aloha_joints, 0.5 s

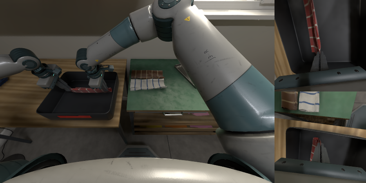R joints 110 -15 -114 89 -81 64 11, 516 213 82, 21 0 -98, -98 1 -21, 3. L joints 100 79 -103 120 81 -77 -48, 517 462 82, 20 1 -98, -98 0 -20, 3. Torso joints 635. Base. Head 0 52. Camera 130 4 553, 61 0 -79, 0 -100 0
[1.740, 1.371, -1.802, 2.092, 1.419, -1.349, -0.830, 0.02, 1.928, -0.268, -1.985, 1.559, -1.412, 1.120, 0.197, 0.02, 0.635, 0.000, 0.000, 0.000, 0.001, 0.908]

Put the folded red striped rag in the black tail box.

[1.688, 1.497, -1.834, 2.256, 1.263, -1.251, -0.757, 0.01, 1.920, -0.312, -2.000, 1.704, -1.580, 1.120, 0.443, 0.00, 0.635, 0.000, 0.000, 0.000, 0.004, 0.907]
